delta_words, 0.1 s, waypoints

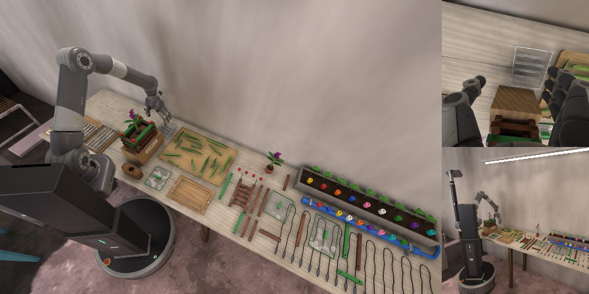R -368 1018 965, 0 100 0, 95 0 -32, 124, tips 0 -74 176, 30 73 178, 0 73 178, -30 73 178. Base. Camera 1139, 5 81 58, 100 -6 0

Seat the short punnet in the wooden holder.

R right 25 down 7 near 9 cw 3 open 1t500501500i500500500m500500500r500499500 B500500500
